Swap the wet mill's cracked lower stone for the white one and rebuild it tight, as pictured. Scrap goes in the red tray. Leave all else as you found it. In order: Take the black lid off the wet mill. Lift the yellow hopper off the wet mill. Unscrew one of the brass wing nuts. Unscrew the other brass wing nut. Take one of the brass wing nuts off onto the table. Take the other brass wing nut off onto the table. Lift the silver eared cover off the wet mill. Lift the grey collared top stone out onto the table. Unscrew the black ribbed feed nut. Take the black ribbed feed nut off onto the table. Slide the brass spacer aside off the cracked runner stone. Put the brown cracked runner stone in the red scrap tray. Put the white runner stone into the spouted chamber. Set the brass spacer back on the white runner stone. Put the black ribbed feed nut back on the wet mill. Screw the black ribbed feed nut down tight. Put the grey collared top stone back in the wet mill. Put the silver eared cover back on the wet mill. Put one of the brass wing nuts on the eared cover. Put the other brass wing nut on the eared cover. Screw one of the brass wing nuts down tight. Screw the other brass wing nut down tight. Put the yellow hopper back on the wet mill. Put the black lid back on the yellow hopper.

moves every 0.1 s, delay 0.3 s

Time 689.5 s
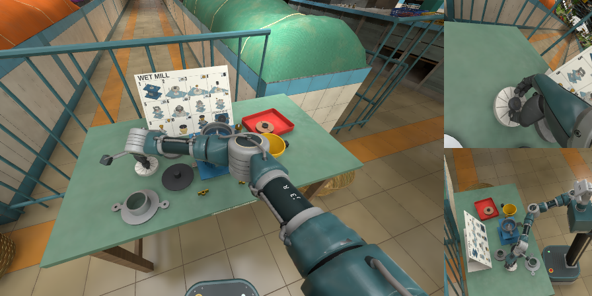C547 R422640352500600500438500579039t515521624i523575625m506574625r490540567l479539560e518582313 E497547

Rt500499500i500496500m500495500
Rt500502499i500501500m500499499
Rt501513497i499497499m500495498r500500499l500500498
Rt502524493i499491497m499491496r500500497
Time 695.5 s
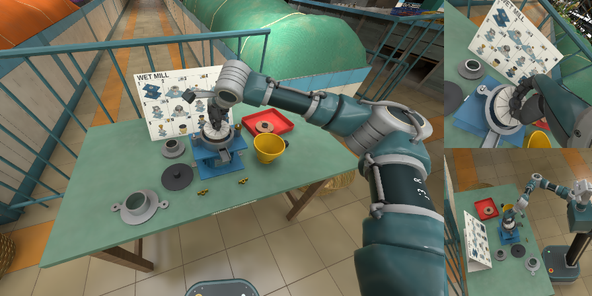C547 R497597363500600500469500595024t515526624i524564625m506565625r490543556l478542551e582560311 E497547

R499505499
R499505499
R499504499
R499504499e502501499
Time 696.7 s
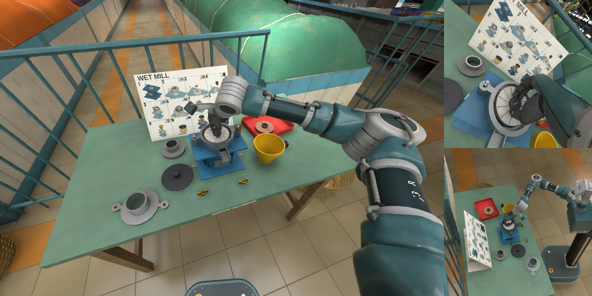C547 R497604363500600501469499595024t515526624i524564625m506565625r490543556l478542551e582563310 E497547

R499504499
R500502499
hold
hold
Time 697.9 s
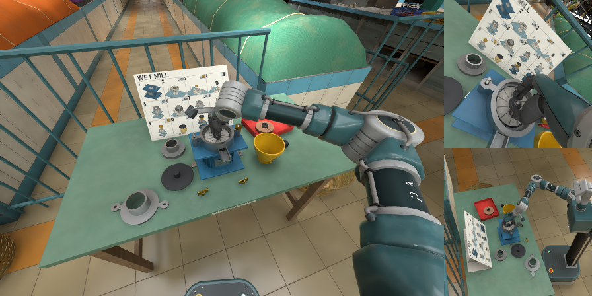C547 R497607363500600501469500595027t515524624i524565625m506567626r490543556l478542551e582564310 E497547

R499490499t500492500i500511500m500510500r500500503l501498503
R500482499t500491500i500513500m500511500r500499503l500499503
R506476501r500498507l501498505
R515475504l500499503
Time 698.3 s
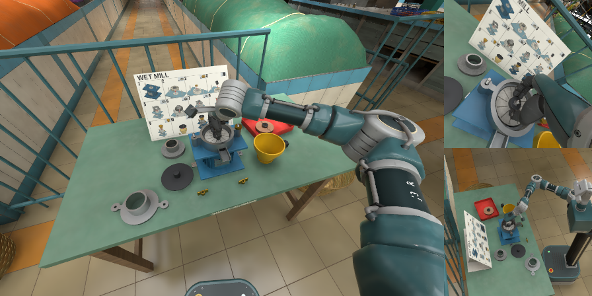C547 R497606363500600501469499595033t515521624i524569625m506570626r490542557l478542552e582564310 E497547

R527481508r500500504
R536489511r500500502l500500502e524495486
R536496511499500500500r500500502e523498486
R529500508e518500488
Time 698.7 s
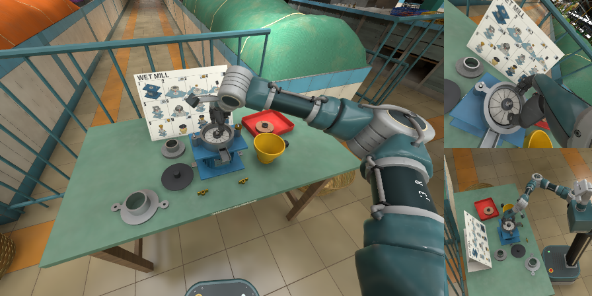C547 R501597364500600501469499595052t515513624i524580625m506580626r490540563l478539556e586560308 E497547

R519502505l501500502
R512501503r500500501
R505500501
R502500500
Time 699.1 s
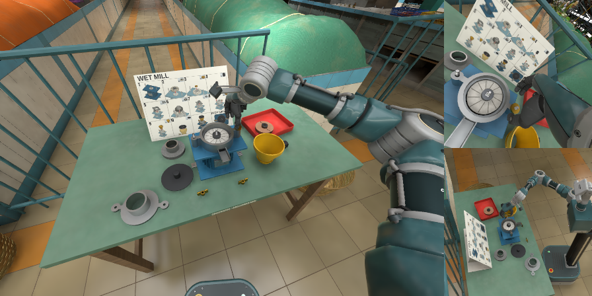C547 R515596369500600500469500595052t515513624i524580625m506580626r490540566l478539558e593560304 E497547

hold
hold
hold
hold
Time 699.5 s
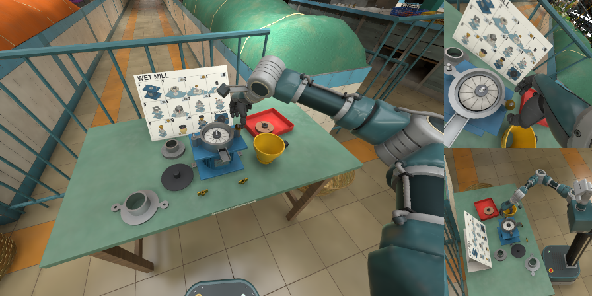C547 R517596369500600500469500595052t515513624i524580625m506580626r490540566l479539560e594560303 E497547

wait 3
R498509499t500502500i500498500m500498499
R498518499t500507500i500493500m500492499
R498520499t500512500i500488500m500488500
R499515500t500512500i500488500m500488500
R499508499t500511500i500488500m500488500
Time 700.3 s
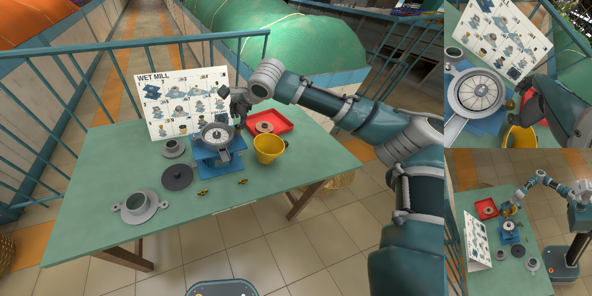C547 R517600369500600500469500595048t515515624i524578625m506578625r490540566l479539560e594562303 E497547

Rt500510500i500488500m500489500
Ri499495500m500495500
R500500499t500498500i499495500m500500499
Rt500507498i499498499m500495498r500500499l500500499
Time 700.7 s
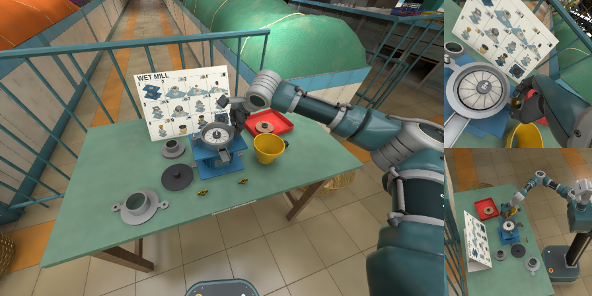C547 R516604369500600500469500595022t515527625i524563625m506564626r490540566l479539560e594564303 E497547

Rt501515496i499494498m499492497r500500497l500500497
Rt501516495i499495498
Rt501515496r500500497l501501497
Ri499494498m500492497r500500497l501501498
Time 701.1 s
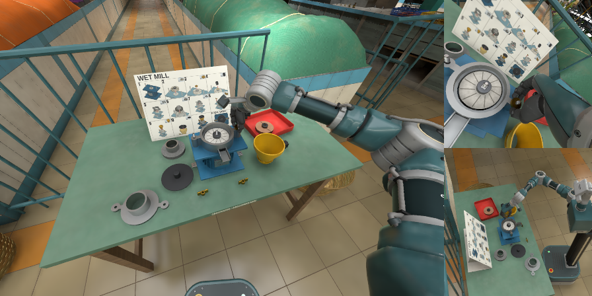C547 R517604369500600500469500595020t515527625i524561625m506563626r490540565l479539559e594564303 E497547

Rl501501498
Rt500514496r500500497l500500498
hold
Rr500501497l500500498
hold
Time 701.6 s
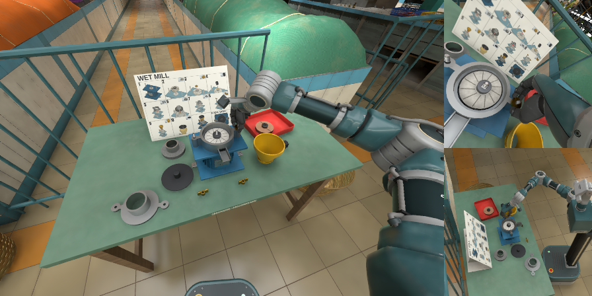C547 R517604369500600500469500595019t516528625i524561625m506563626r490540561l479540554e595564303 E497547

R499498499r500501497l500501498
R499493499
R499487499t499515496r500501498l500501498
R499480499
R497478499t499517495m500491497r500501499
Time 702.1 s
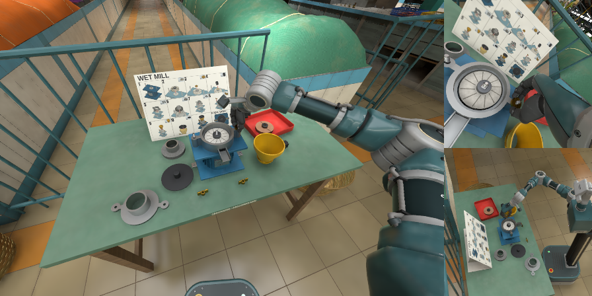C547 R517603369500600500469500595019t516528625i524561625m506563626r490541557l478541552e594564303 E497547

R491479497t500514496m500492497r500501499
R481484493
R469495489m499491496e484494511
R462505487e479498514
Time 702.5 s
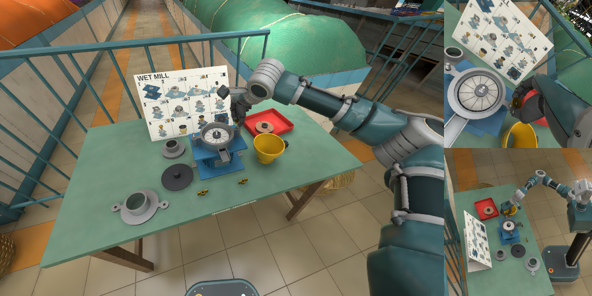C547 R515595369500600500469500595019t514528624i524560625m507563626r490543556l478542551e593561304 E497547

R464512487e480503513
R470513489e483505510
R479510492
R487506495
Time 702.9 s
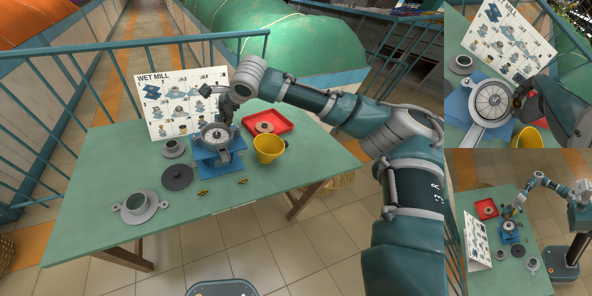C547 R503596365500600500469500595019t514528624i524560625m506563626r490543556l478542551e586560309 E497547

R494502497
hold
hold
hold
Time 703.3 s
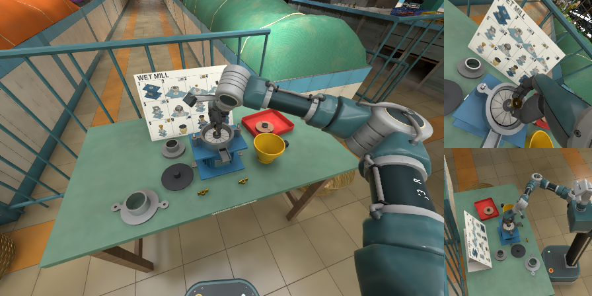C547 R497599363500600500469500595019t514528624i524560625m506563626r490543556l478542551e582560311 E497547

hold
R499500499
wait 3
R498500499
R497500499
R497502499
R499503499
R500504499
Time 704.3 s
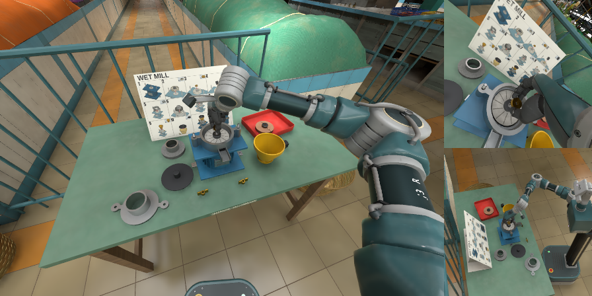C547 R496599363500600500469500595019t514528624i524560625m506563626r490543556l478542551e581561311 E497547

R500503499t502515497i499495499
R499503498
R499503498
R499504499
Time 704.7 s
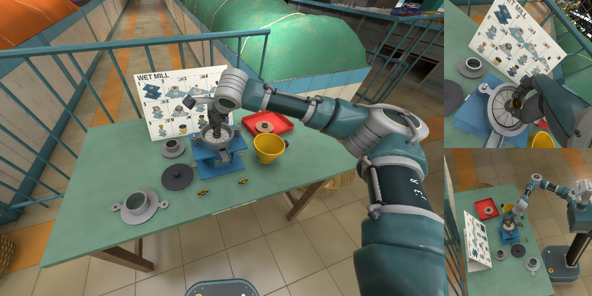C547 R496601363500600500469500595019t514528624i524560625m506563626r490543556l478542551e581561311 E497547

R499505499
R499505499
R499505499
R499505499
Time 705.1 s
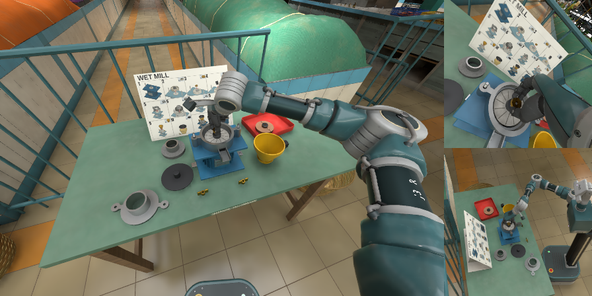C547 R496603363500600500469500595019t515528625i524561626m506563626r490543556l478542551e581562311 E497547

R499505499
R499504499t501516495i499494498m500491497
R499504498500500499500t501518495
R499500499500500500500t501521493i499493497m500490496
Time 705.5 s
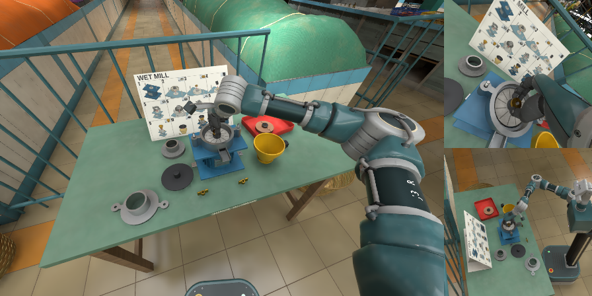C547 R496604363500600500469500595019t515528625i524560626m506563625r490543556l478542551e581563311 E497547

hold
hold
hold
hold
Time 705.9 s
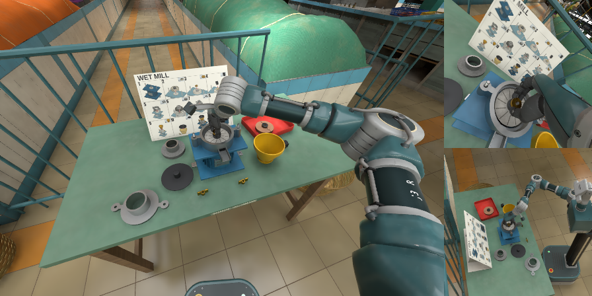C547 R496604363500600501469499595018t515528625i524560625m507562625r490543556l478542551e582563311 E497547

hold
R499502498500500499500t500513497i499496499m499493498
R499503497t500503500i500499500m500498500
Rt500499500i500501500m500501500
Rt500499500i500501500m501502500
R499502498t500499499i500502500m500502500
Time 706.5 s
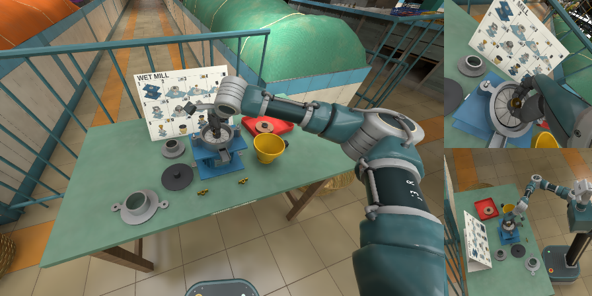C547 R496604363500600501469499595020t515527625i524560625m506563625r490543556l478542551e581563311 E497547

R499499498t500498500i500503500m500503501
R499492498t500495499i500508500m500508501r500499502l500499501
R501484499t500490499i500513500m500515500r500498506l501498505
R509481502t500488500i500517501m500516500r500499504l500499504
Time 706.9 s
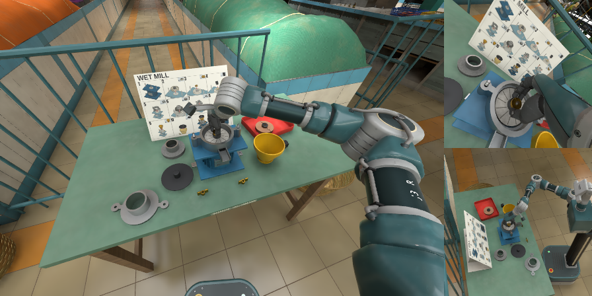C547 R496604363501600501469500595023t515525625i524562625m506564625r490543556l478542551e581563311 E497547

R521484505t500491500i500512500m500511500r500499503l501498504
R536492508i500507500m500504500r500499505l500499504
R548499511l501499504
R554505513r500500504l500501503e534504476
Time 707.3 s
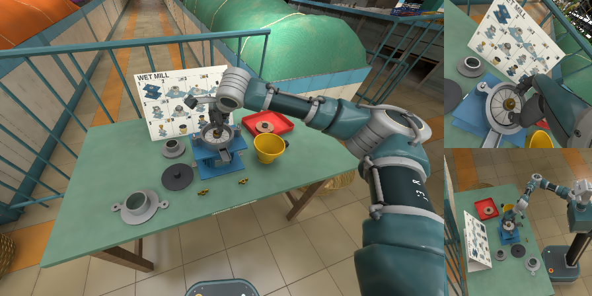C547 R500598363501600500469500595051t515514625i524579626m506581625r490541560l478540555e584561309 E497547

R554508513l500500502e532504475
R553511512r500500501l500500501e528503476
R552514512500500500500
R552515512
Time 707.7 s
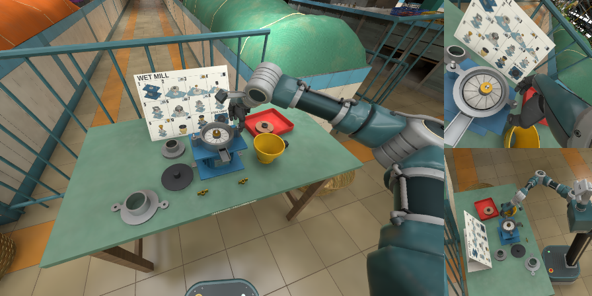C547 R521600369500600500469500595054t515512624i524581625m507581625r490540565l479539559e597563300 E497547

R552517512
R551518512
R550521512
R549524511
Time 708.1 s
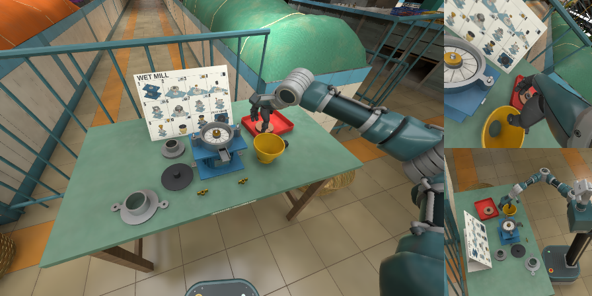C547 R545607375500600500469500595054t515512624i524581625m507581625r490540566l479539559e607565291 E497547

R547527511e508507488
R542531509e505507492
R535534507e503508494
R522534504
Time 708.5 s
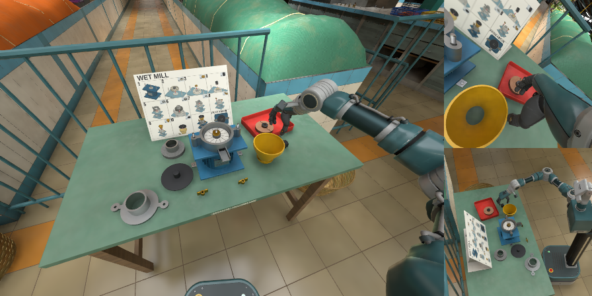C547 R563616380500600500469500595054t515512624i524581625m507581625r490540566l479539559e611568285 E497547

R510530502
R502523500
R499515499
R499507498
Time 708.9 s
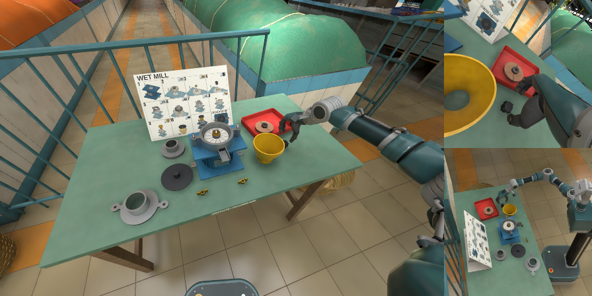C547 R574630383500600500469500595054t515512624i524581625m507581625r490540566l479539559e611572284 E497547

hold
hold
R499499499
hold
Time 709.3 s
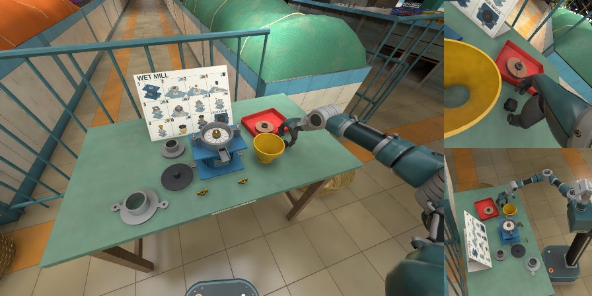C547 R574634383500600500469500595054t515512624i524581625m507581625r490540566l479539559e611573284 E497547

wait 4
R499509500500499500500t500503500i500498500m500498500
R500518502500497500500t500508500i500492500m500493500
R500521501t500512500i500488500m500488500
R500515500t500511500i500488500m500488500
R499508498t500511500i500487500m500488500
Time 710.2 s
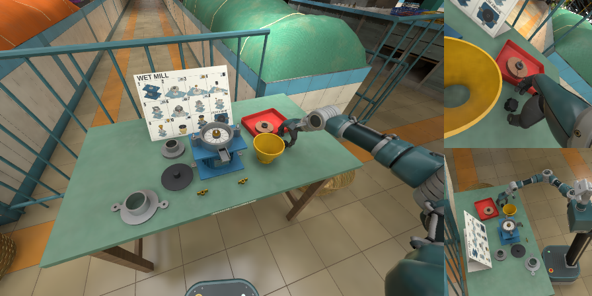C547 R574638383500600500467500595049t515514624i524579625m506579625r490540566l479539559e610575285 E497547

Rt500510500i500492500m500489500
Rt500509500i500494500m500495500
Rt501503499i499497499m500500499
Rt501509497i499495498m499498498r500500498l500500498
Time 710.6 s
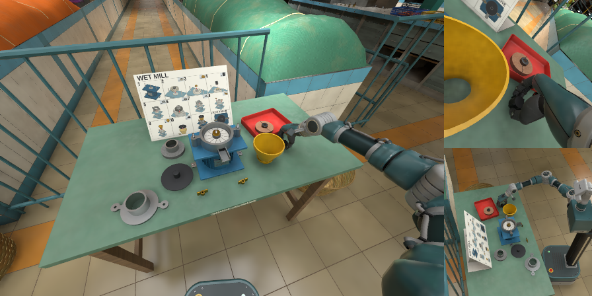C547 R574642383500600500467500594024t514526625i524565626m507565626r490540566l479539559e610577285 E497547

Rt502515495i498492497m499494497r500500497l501500497
Rt502516495m499493497
Rt502516495i499490497m500491497r500500497l501501497
R498497499t502515496r500500497
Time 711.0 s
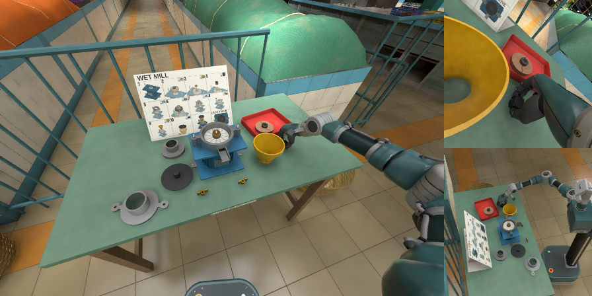C547 R574642383500600500467500594022t515527624i524564625m506565625r491540564l479539557e610577285 E497547

R498488499l500500498
R498476499i499491498r499500497l500500498
R494461498
R487452496t502516496r500501497l500501498e503482501
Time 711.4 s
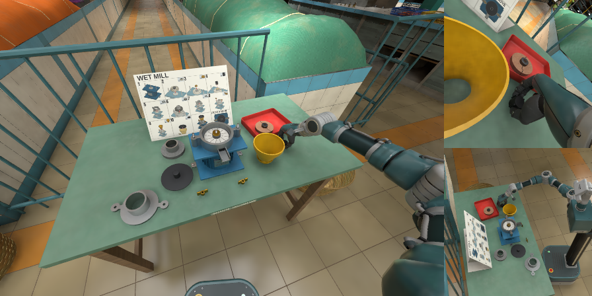C547 R574639383500600500467500594022t515527624i524563625m507564625r491540561l479540555e610576285 E497547

R479448495
R472450493
R464455491r500501499l500501499
R459459490
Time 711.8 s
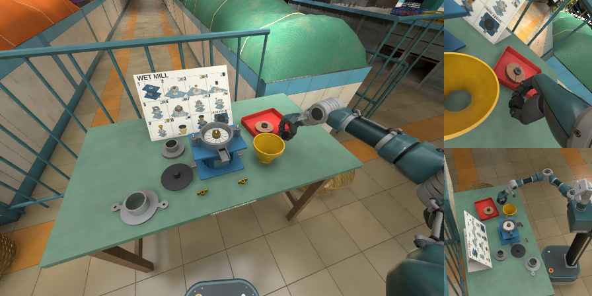C547 R569623382500600500467500594021t515527624i524563626m507564625r490541558l479540553e611569285 E497547

R455464488500501500500
R453468487r499501499l500501499
R450473487
R448477487e483488520
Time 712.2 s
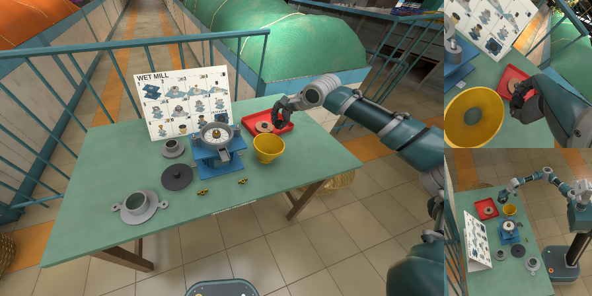C547 R554606378500600500467500595021t515527624i524563626m507564625r490541557l478541552e609565288 E497547

R446481486499500500500
R446483485
R445487485
R445490485500501500500
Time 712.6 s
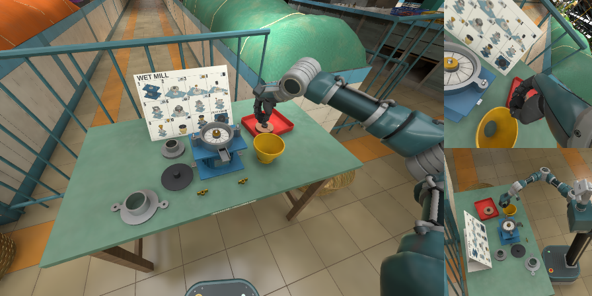C547 R531595372500600500468500595021t515527624i524563626m507564625r490542556l478542551e603560296 E497547

R446495485e471495522
R449499486e471495520
R457503488e473498517
R465506490e478502513
